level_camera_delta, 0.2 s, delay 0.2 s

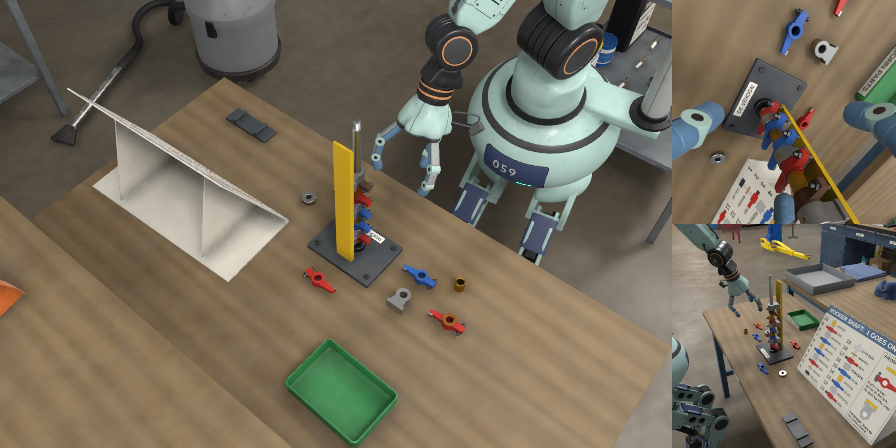R 113 947 821, -23 93 -29, -59 -37 -72, 98, tips 0 -57 147, 49 28 147, -49 28 147. Base. Camera 1171, -2 80 60, 100 2 0

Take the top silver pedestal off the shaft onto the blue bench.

R440455501487501512501t500500500i500500500m500500500 B500500500
